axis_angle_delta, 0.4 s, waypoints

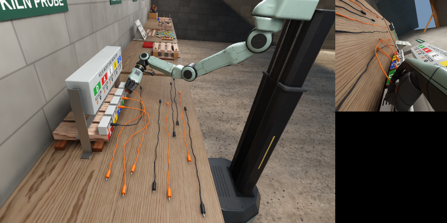R 758 -153 66, 48 18 -86, -3 98 18, 0, tips 24 47 126, 25 64 128, 8 54 76, -14 52 68. Base. Camera 535 939 622, -3 -85 -53, -100 0 6

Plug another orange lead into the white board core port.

position: -0.2 0.0 0.2; rotation: -0.73 0.27 0.62 0.3; gripper: 0.9; thumb: -0.2 -1.1 0.3; index: -0.2 1.4 0.2; middle: -0.1 -0.2 1.2; ring: 0.0 -0.3 1.1
base: 0.1 0.0 0.1
